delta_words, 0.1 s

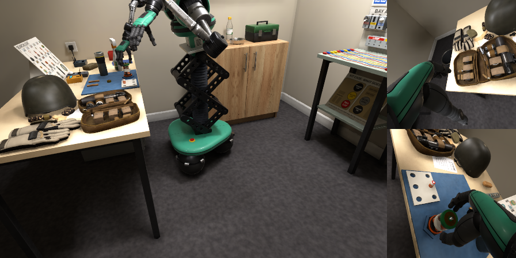R -457 352 1481, 0 100 0, -50 0 -86, 57, tips 15 10 124, 24 83 125, 6 83 126, -10 40 66, -22 39 60. L -229 175 1039, 0 100 -1, 69 1 73, 96, tips 15 12 123, 21 -106 124, 4 -106 125, -12 -107 122, -28 -104 102. Base. Camera 1207, -3 51 86, 100 5 0

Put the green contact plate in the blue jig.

R left 1 close 7t500506500i500498500m500498499r500500499l501500499 L right 0 B500500500
